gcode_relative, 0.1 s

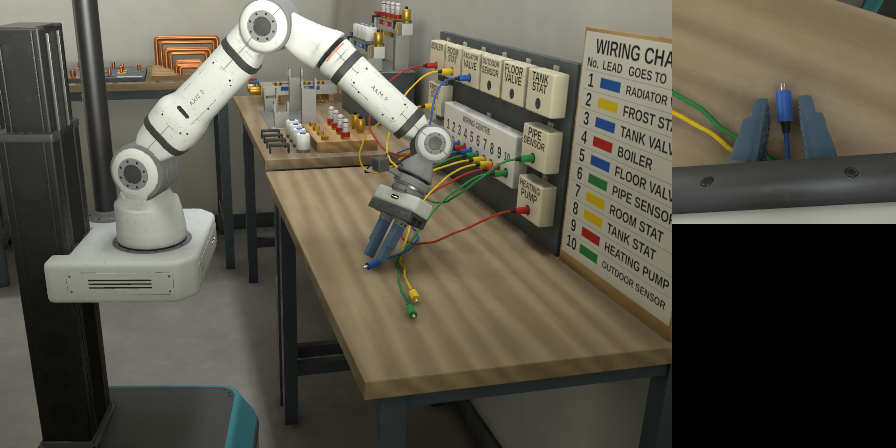R 522 -223 28, -46 -32 -83, -58 81 0, 23. Base. Camera 417 -1463 526, 2 94 -33, 100 -2 0

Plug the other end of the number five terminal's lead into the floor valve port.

G91 G1 X0.5 Y-0.3 Z-1.1
